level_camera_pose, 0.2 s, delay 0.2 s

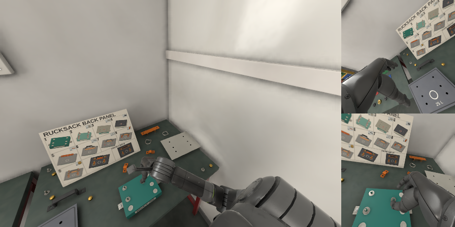R -141 552 303, -38 92 -10, -26 0 97, 26, tips 15 18 125, 15 73 125, 6 43 74, -10 40 66, -21 39 60. L -510 357 70, 0 100 0, 57 0 -82, 96, tips 15 12 123, 21 -106 124, 4 -106 125, -13 -107 122, -28 -104 102. Base. Head -35 33. Camera 1496, 0 54 84, 100 0 0
R465638326462592490474500597026t500500500i500500500m500500500r500500500l500500500 L372589268500600500557500418096t500500500i500500500m500500500r500500500l500500500 B500500500 E500500

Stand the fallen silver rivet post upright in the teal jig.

R464639326480598491457500590006t501516497i502480496m500500499r500500499l500500499
